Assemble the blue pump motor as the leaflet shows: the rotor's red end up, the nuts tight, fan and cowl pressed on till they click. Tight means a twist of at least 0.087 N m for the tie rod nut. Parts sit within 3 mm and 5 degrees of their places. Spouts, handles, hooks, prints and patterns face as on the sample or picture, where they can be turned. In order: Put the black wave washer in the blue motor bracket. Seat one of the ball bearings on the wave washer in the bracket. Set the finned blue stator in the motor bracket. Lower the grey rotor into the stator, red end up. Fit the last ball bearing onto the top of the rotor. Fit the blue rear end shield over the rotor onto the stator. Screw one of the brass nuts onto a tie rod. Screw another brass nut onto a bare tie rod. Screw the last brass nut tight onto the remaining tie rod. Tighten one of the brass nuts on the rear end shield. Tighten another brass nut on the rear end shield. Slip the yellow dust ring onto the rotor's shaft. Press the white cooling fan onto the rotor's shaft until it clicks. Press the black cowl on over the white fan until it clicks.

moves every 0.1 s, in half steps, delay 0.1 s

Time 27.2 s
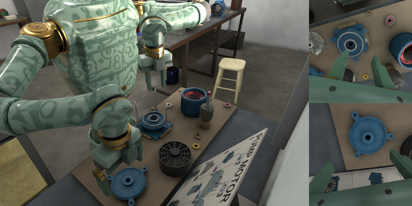C536 R474610325500600500556500583110e403563336 L496593406501600498593500538045e541542461

L539510586503494500500e541510579
L537536580503494500500
L531558569502494499500
L521578552
L515592536
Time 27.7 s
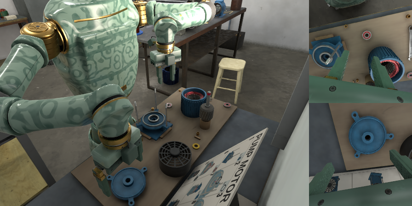C536 R474610325500600500556500583110e403563336 L506601426501600498591500542045e551546481

L509596521501498502500e501580527
L504592512e495578519
L501578507e491564512
L500562503
L500540500
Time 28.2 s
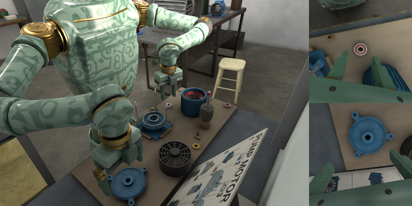C536 R474610325500600500556500583110e403563336 L508624430500600499590500543045e551565488

L498524501
L498510501
hold
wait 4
L497498500
hold
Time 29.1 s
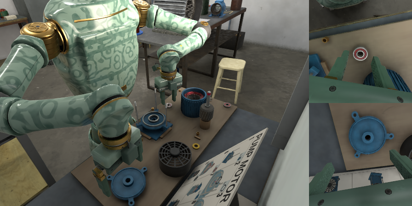C536 R474610325500600500556500583110e403563336 L508629430500600499590500543045e550569489

hold
hold
L501508502
L501518502
L501524502
L500522500
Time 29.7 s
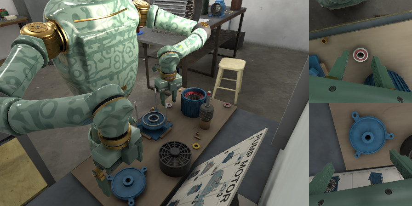C536 R474610325500600500556500583110e403563336 L508631430500600499590500543045e550570489

L498514501
hold
hold
hold
L498498501500500497477
hold
